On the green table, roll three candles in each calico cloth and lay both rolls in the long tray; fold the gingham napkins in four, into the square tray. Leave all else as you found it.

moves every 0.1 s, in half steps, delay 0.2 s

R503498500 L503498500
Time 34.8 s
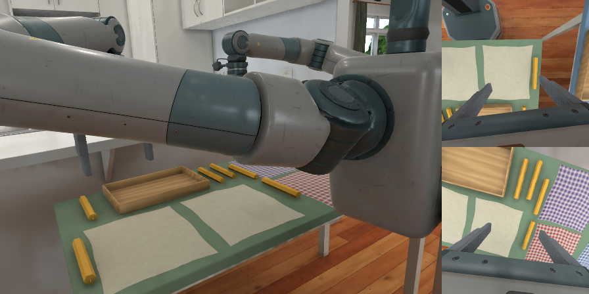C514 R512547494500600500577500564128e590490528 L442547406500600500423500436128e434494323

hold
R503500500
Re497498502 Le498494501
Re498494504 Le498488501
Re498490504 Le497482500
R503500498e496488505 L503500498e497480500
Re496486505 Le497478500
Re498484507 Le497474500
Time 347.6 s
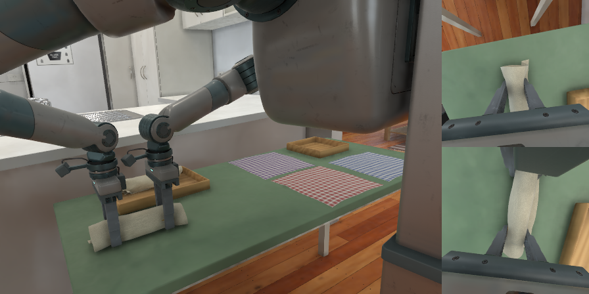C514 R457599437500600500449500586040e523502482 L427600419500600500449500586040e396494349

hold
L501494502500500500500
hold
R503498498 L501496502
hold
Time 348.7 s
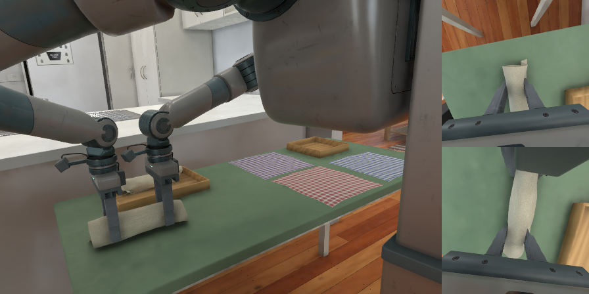C514 R457597437500600499449501586040e524501482 L427597419500600499449501586040e396493350

R499470516 L500470520
R500474517 L500470523
R499476518500498500500 L501474524
R500482523 L502478529501496502500
R502486526500496500500 L502482533
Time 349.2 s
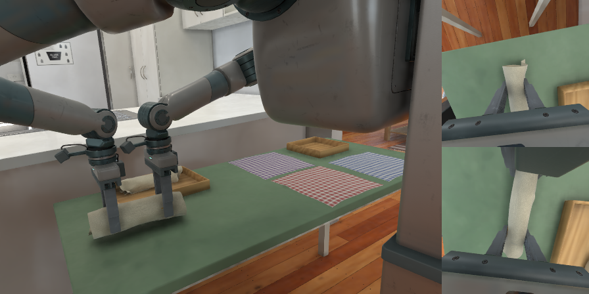C514 R456592441500600500449500586040e524496484 L426592423500600500449500586040e396490351

R504488532 L504486539
R504490539 L506488545e510494540
R506490545 L508488551502496499500
R508490551500496500500 L510488557
R511492554 L511490559
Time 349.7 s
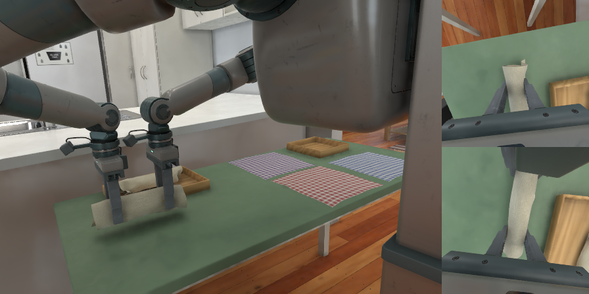C514 R457590448500600500448500585040e527494487 L426590430500600500448500585040e397489358

R511492554500496500500 L511490562501496502500
R509494556 L513492560
R511494554500496500500 L511492559
R511496554 L511494559503496500500
R511496554500496500500 L511494559
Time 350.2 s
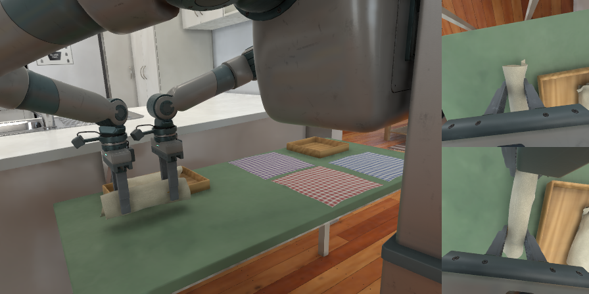C514 R458589459500600500447500585040e531493491 L428589440500600499447501585040e400489366

R513498555e518492514 L514496559
R515498556 L515496561
R515498556500496500500 L517496562
R516498558 L515494564501496502500
R513498558 L515494564e536502558
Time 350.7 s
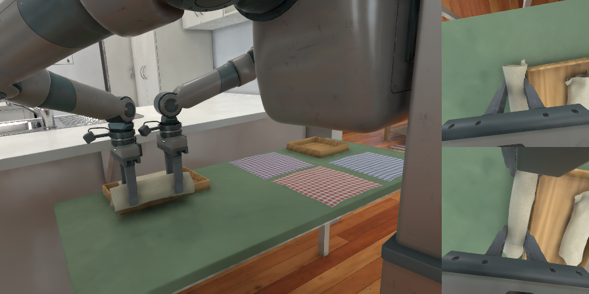C514 R460589472500600500446500584040e537491495 L430589453500600500446501584040e406491377

R513498555500496500500 L515494561e536502555
R511498552 L511496559e535504551
R509498548 L511496554e535506546
R505498544 L506496548
R500496540 L502496543503496500500
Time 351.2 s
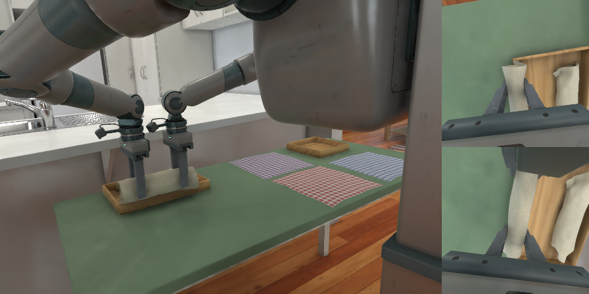C514 R462589483500600500446500584040e541491497 L433589464500600499445501584040e411491386

R496498535500496500500 L498496541
R494500532 L495498536
R492502529 L494500535
R492504526 L491500532
R491506522 L492502526
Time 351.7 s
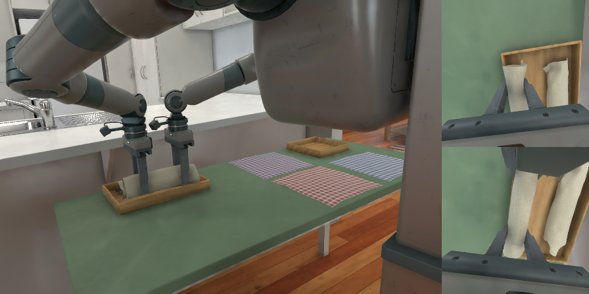C514 R462589492500600500445500583040e542491498 L432589473500600500445500583039e417493394

R494508515 L494506522
R494514509 L496512515
R498518504 L497518510
R498524501 L498522507
R497526500 L499524506
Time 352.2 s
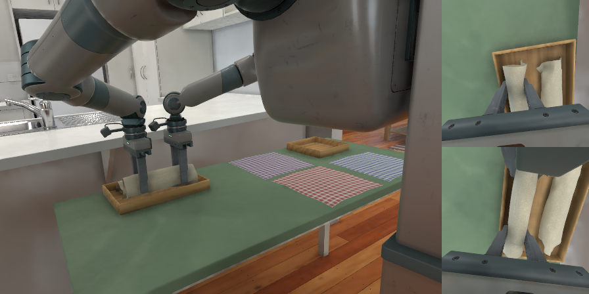C514 R460591496500600500445500583040e540493496 L431591477500600500445500583039e421495397

R497522502 L498520507
R495518504 L496516511
R493514508 L494512515
R492512509 L494510515
R492508509 L492506516
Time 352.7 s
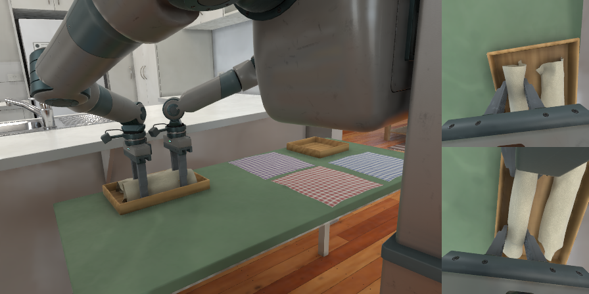C514 R459596498500600500445500583040e539496494 L430596478500600500445500583039e423498399

R492506509 L492504513
R493506508 L492504513
R494506505 L496504511
R497504502 L497502510
R497502500 L498500507
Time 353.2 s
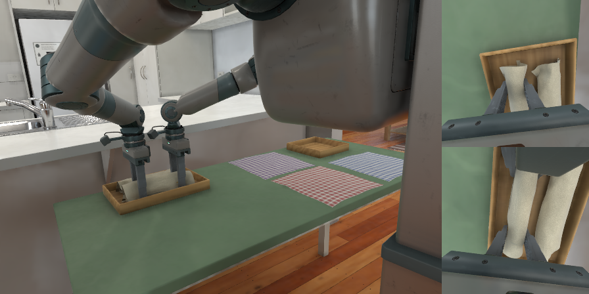C514 R457598500500600500445500583040e537498493 L428598481500600500445500583039e426499400

R499502498
hold
L500498503
hold
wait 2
L501498502
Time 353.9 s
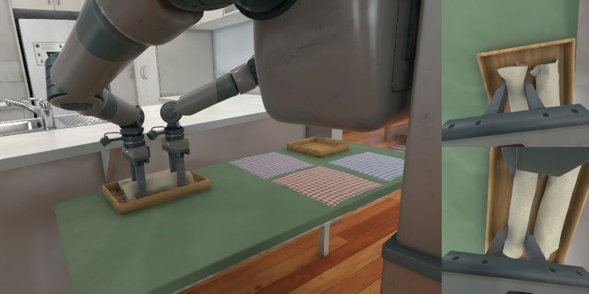C514 R457598501500600500445500583040e536498492 L427598482500600500445500583039e427500402

hold
R501502494499496498510 L502500503501498502510
R501504494499496498506 L504502502501498502507
R502504493499496498507 L504502502503498500510
L503500498500498500500
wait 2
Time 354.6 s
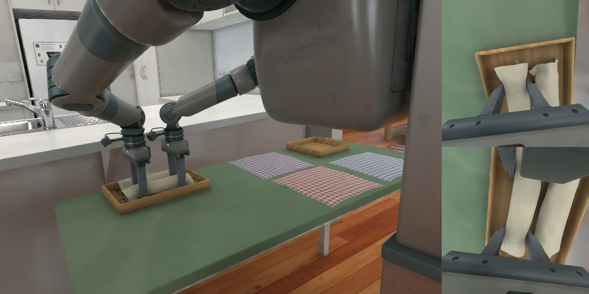C514 R457599500500600499443501582051e535499491 L428599482500600500444500583052e428500402

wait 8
R502498499
hold
hold
hold
hold
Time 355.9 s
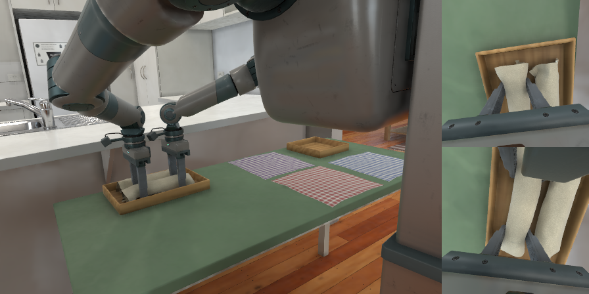C514 R457599500500600500443501582051e535499492 L428599482500600500444500583052e428500402

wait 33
R502498499502500499503 L502498499500500500503
R502496499
R502494499500500500503 L503494498
R502484499e496490501 L502484496
R502472499 L500472497
R500454497 L500454497e488472497
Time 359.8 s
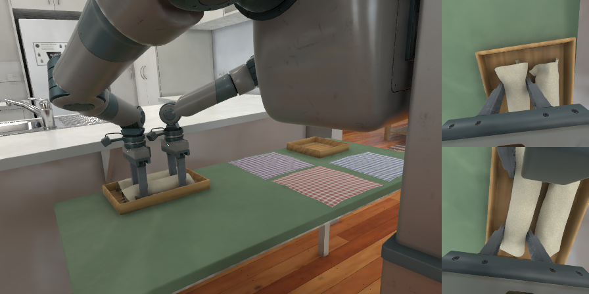C514 R457599500501600500443501582055e535498492 L428598482500600500444500583055e428500402

R502438496 L500438497e483462498
R500426497 L500426497e482456499
R502424496500500500497 L504424495500500500495e481460494
R506422491 L509424488500500500497e477458490
R514424482500500500492 L513424480500500500489e472456483
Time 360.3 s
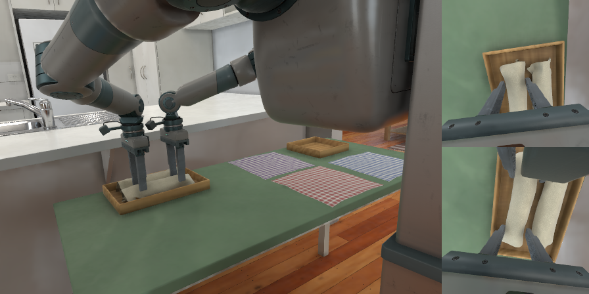C514 R457587500500600500443500582052e537491495 L428587482500600500444500583055e423492400

R522424469 L520424467
R527426460500500500496 L527424460500500500496
R529436458 L527436460
R525450466 L524450465
R516470478 L515470476499500498500
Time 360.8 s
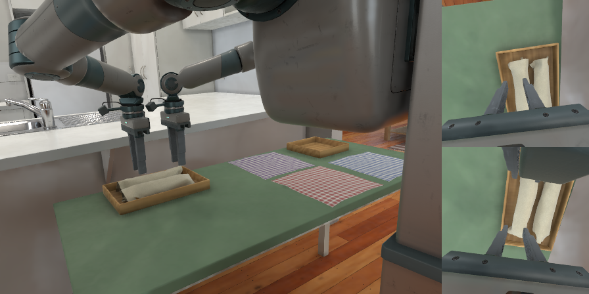C514 R461572495500600500443499582040e543481500 L432572476499600501443499582040e415483395

hold
R504494495
hold
L503498498
hold
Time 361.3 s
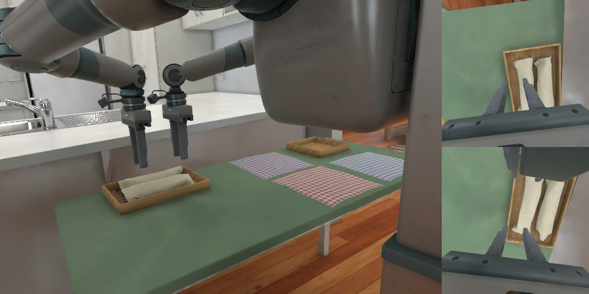C514 R463568492500600500443500582040e545479501 L433568474500600500443500582040e413481393

hold
hold
R500498497
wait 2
R500498497 L502498496
hold
L500498497
hold
B500498500
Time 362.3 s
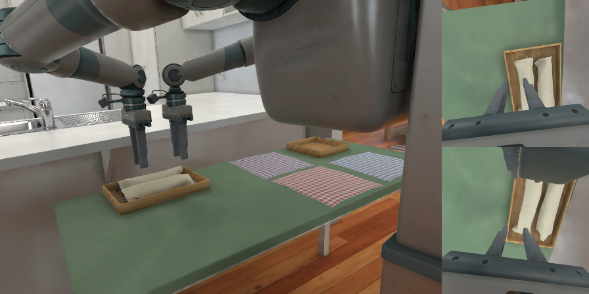C514 R462568492500600500443500582040e544479501 L434568473500600500443500583040e413481393

B500493499
B500487498
B500479498
B499471497
B499465496
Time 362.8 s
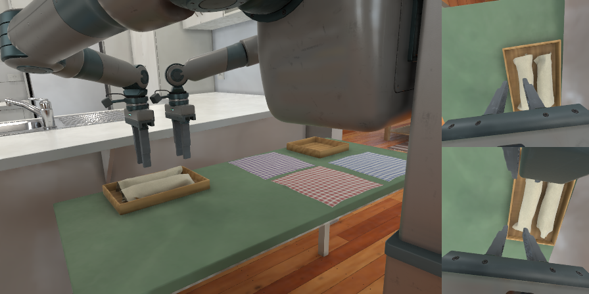C514 R467568495501600500443500582040e549479505 L438568477500600501444500583040e418481397

B499459495
B499453494
B499448494
B499444493
B499439492
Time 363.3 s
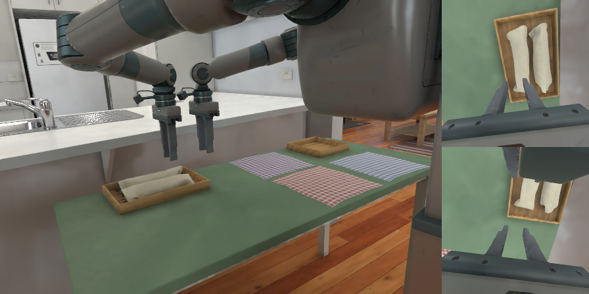C514 R488568512500600500445500584040e571479519 L459568494500600501445500584040e437481414

B499436492
B499433492
B498431491
B498430491
B499429492
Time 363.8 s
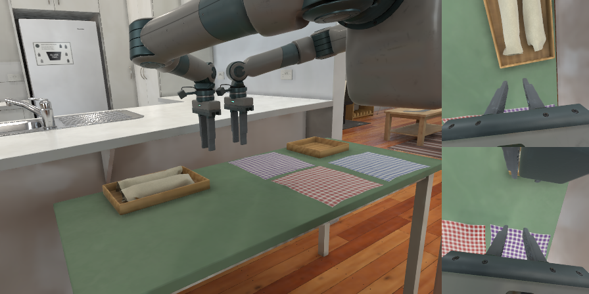C514 R522569537500600500448500585040e604479541 L492568520500600500448500585040e467481440

B499429492
B498431491
B498433491
B499435492
B499438493
